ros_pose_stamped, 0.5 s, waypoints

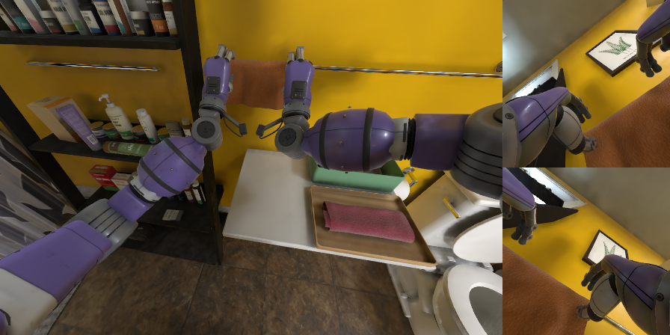R 700 -16 400, 100 1 -4, 4 0 100, 36, tips 14 22 124, 23 73 126, 6 72 125, -10 40 66. L 699 159 400, 100 1 -3, -3 0 -100, 36, tips 15 -21 124, 23 -73 126, 6 -73 125, -10 -40 66. Base. Head 9 45. Camera 174 13 534, 70 11 -70, 16 -99 0
right_pose: {position: {x: 0.6998, y: -0.0162, z: 0.3998}, orientation: {x: 0.508, y: 0.511, z: 0.493, w: 0.488}}
right_gripper: {position: 0.0359}
right_thumb: {thumb_x: 0.0144, thumb_y: 0.0216, thumb_z: 0.1244}
right_index: {index_x: 0.0235, index_y: 0.0726, index_z: 0.1256}
right_middle: {middle_x: 0.0063, middle_y: 0.0723, middle_z: 0.1254}
right_ring: {ring_x: -0.0097, ring_y: 0.0404, ring_z: 0.0657}
left_pose: {position: {x: 0.6989, y: 0.1590, z: 0.4003}, orientation: {x: -0.509, y: 0.506, z: -0.490, w: 0.494}}
left_gripper: {position: 0.0362}
left_thumb: {thumb_x: 0.0148, thumb_y: -0.0214, thumb_z: 0.1242}
left_index: {index_x: 0.0235, index_y: -0.0726, index_z: 0.1258}
left_middle: {middle_x: 0.0063, middle_y: -0.0726, middle_z: 0.1255}
left_ring: {ring_x: -0.0098, ring_y: -0.0400, ring_z: 0.0661}
base: {forward: 0.0000, left: 0.0000, turn_left: 0.000}
head: {pan: 0.161, tilt: 0.779}

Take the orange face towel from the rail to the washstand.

right_pose: {position: {x: 0.7261, y: -0.0165, z: 0.4069}, orientation: {x: 0.508, y: 0.511, z: 0.492, w: 0.488}}
right_gripper: {position: 0.0356}
right_thumb: {thumb_x: 0.0145, thumb_y: 0.0221, thumb_z: 0.1243}
right_index: {index_x: 0.0235, index_y: 0.0721, index_z: 0.1256}
right_middle: {middle_x: 0.0063, middle_y: 0.0719, middle_z: 0.1253}
right_ring: {ring_x: -0.0097, ring_y: 0.0403, ring_z: 0.0657}
left_pose: {position: {x: 0.7254, y: 0.1583, z: 0.4080}, orientation: {x: -0.510, y: 0.506, z: -0.490, w: 0.494}}
left_gripper: {position: 0.0364}
left_thumb: {thumb_x: 0.0150, thumb_y: -0.0216, thumb_z: 0.1250}
left_middle: {middle_x: 0.0067, middle_y: -0.0721, middle_z: 0.1255}
left_ring: {ring_x: -0.0099, ring_y: -0.0407, ring_z: 0.0655}
base: {forward: 0.0001, left: -0.0002, turn_left: 0.000}
head: {pan: 0.163, tilt: 0.779}
